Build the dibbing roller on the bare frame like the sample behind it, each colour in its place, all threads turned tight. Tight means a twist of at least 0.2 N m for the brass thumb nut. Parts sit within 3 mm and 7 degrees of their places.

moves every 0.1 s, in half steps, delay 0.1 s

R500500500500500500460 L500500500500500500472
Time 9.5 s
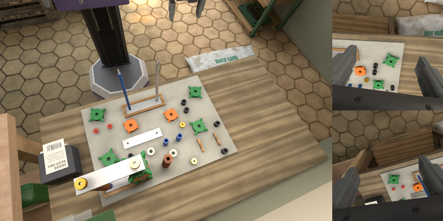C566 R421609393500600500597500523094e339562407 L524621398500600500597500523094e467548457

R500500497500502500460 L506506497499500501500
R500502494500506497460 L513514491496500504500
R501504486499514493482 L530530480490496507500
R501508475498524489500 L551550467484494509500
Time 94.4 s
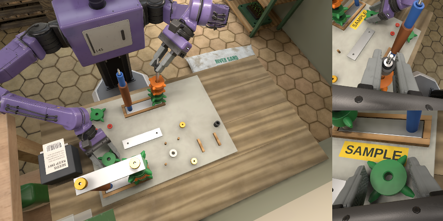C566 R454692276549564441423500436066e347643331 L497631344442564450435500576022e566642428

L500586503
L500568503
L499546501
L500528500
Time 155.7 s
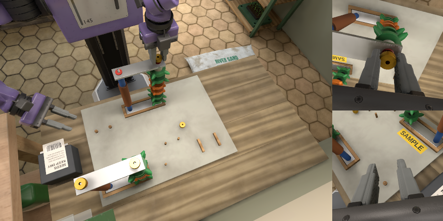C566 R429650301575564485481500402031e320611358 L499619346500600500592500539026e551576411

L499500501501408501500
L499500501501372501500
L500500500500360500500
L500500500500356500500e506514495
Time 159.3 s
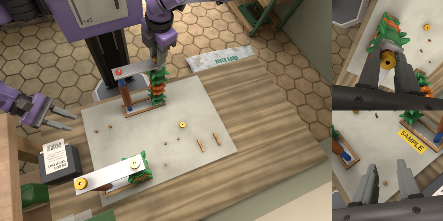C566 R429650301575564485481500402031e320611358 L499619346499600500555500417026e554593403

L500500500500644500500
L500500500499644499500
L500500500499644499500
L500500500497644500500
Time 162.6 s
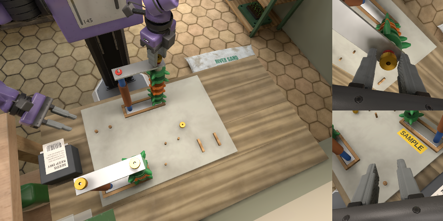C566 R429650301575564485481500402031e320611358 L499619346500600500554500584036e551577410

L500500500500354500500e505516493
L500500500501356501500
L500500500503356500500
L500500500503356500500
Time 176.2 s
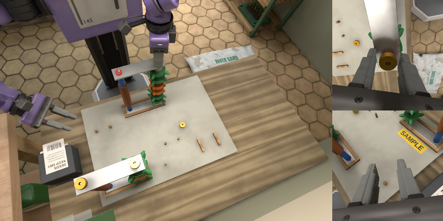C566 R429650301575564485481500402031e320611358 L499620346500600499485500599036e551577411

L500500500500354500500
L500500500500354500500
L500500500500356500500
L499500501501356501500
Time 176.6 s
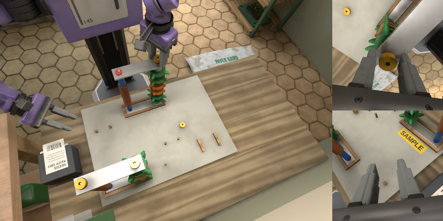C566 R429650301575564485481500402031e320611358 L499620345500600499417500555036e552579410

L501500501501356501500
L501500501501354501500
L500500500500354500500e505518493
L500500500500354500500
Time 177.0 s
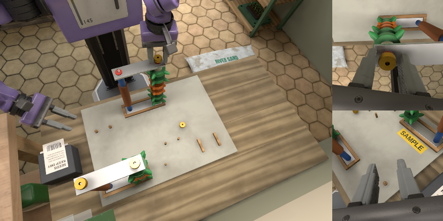C566 R429650301575564485481500402031e320611358 L499620346499600499403499476036e553581409

L500500500500356500500
L500500500501356501500
L500500500501356501500
L500500500501356501500
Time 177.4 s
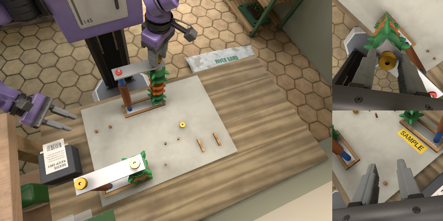C566 R429650301575564485481500402031e320611358 L499620346500600499453499412036e553584408

L500500500501356501500
L500500500501354501500e503524489
L499500501501354501500
L500500500501354501500
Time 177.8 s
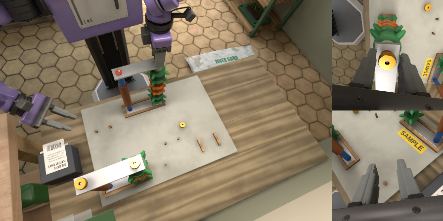C566 R429650301575564485481500402031e320611358 L499620346499600499533500406036e554587406

L500500500500364500500
L500500500500402500500
L500500500500446500500
hold
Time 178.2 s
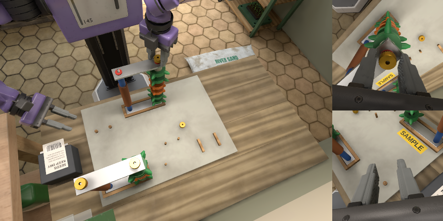C566 R429650301575564485481500402031e320611358 L499620346500600499586500450036e554590405

hold
hold
hold
L499500501500546500464
L500500503500592500500
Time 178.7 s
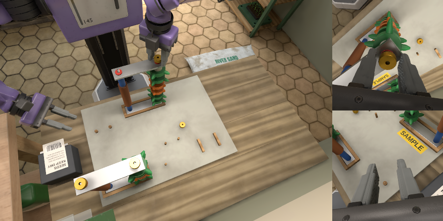C566 R429650301575564485481500402031e320611358 L499620346500600499589500454036e554591405

L501500501499630499500
L501500501499642499500
L501500501499644499500
L503500500499644499500
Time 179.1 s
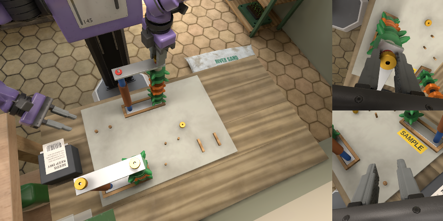C566 R429650301575564485481500402031e320611358 L499620346499600499547500412026e554588406

L503500500499644499500
L501500499499646499500
L501500499496646498500e498488507
L501500499496646498500
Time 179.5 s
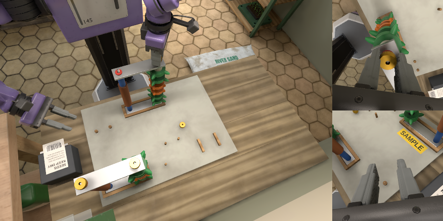C566 R429650301575564485481500402031e320611358 L499620346499600500466500406026e553584408

L501500499497644500500
L500500500497644500500
L500500500497644500500
L500500500497646500500
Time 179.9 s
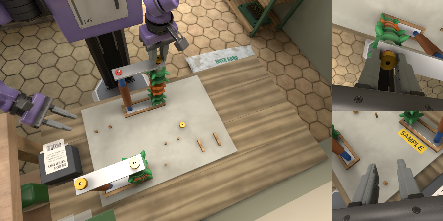C566 R429650301575564485481500402031e320611358 L499620346500600500408500461026e553582409

L499500499499646499500
L499500499499646499500
L499500499499644499500
L499500499499644499500
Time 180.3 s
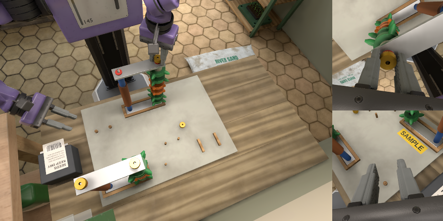C566 R429650301575564485481500402031e320611358 L499620346499600500409500542026e552579410

L499500499499646499500e500496503
L499500499499646499500
L497500500497646500500
L500500500500480500500
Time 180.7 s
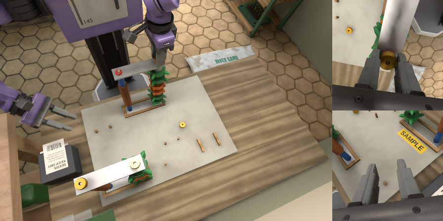C566 R429650301575564485481500402031e320611358 L499620346500600500469500595027e552578411

hold
hold
hold
hold
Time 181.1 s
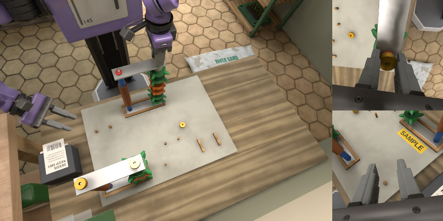C566 R429650301575564485481500402031e320611358 L499620346500600499466500594026e552578410

L501500501500532500500
L501500501501566499500
L503500503501594499500
L503500503501596499500
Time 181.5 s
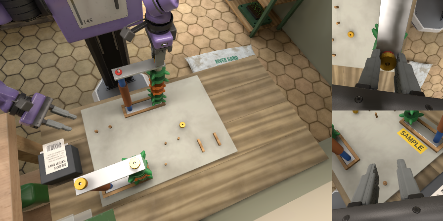C566 R429650301575564485481500402031e320611358 L499620346500600500474500597025e552578411

L501500501500572500500
L501500501500542500500
hold
hold
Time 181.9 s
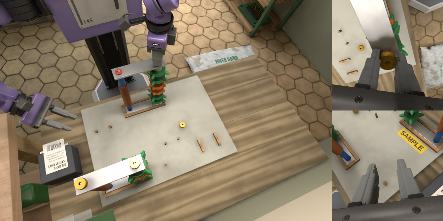C566 R429650301575564485481500402031e320611358 L500620346500600500517500599026e551576411

hold
hold
R511502500500502500505 L500500500500500500512
R528504501 L500498500
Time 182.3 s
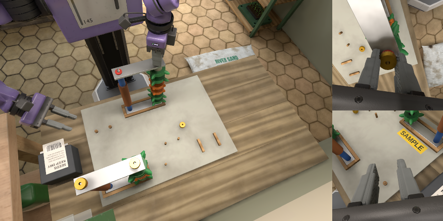C566 R429650301575564485481500402031e320611358 L500620346500600500519500598029e551576411

R558508501501506501500 L500486500
R586512499500508503500 L503474500
R612514500500512503500 L510464502500498500500
R629516501500512503500 L522464507
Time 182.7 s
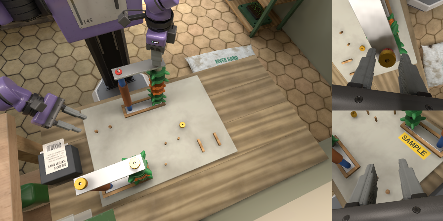C566 R439651301574565483478500403036e324609352 L500617346500600500518500598038e551575411

R637518504 L547484516501496501500
R638522505500504503500 L576510523500494500500
R638526511500496503500 L601538532500490500500
R640530515500490503500 L615556536501490499500
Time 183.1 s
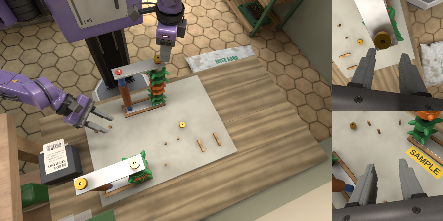C566 R461655301572567480474500404036e340603336 L508616348500600500516500599038e553575416

R638534519500484503500e633504437 L619566537501490499500
R636536521501478501500 L617572539
R635540525501472501500 L614576541500498500500
R633542529500466503500 L613576545500502500500
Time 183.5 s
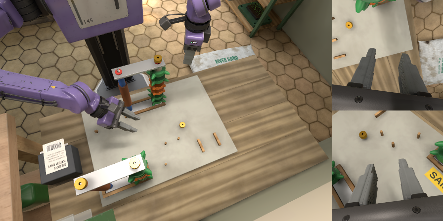C566 R484661304572568488483500401036e361602325 L527626355500600500511500599038e561582428

R633544532500462503500 L606574547500508500500
R632546533499458501500 L595568543500510500500
R630548532499456501500 L571554535501512499500
R628546532499456501500 L549538523
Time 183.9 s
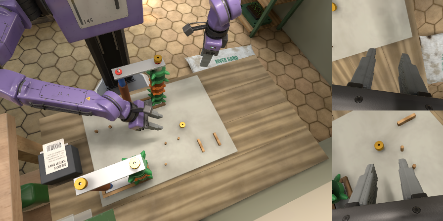C566 R506668310572570504505500400036e383608321 L545639362499600500515500599038e566591441

R619544532499458501500 L526520514501506499500
R608540531500462500500
R583530524500470500500 L503502503
R557520518500480500500
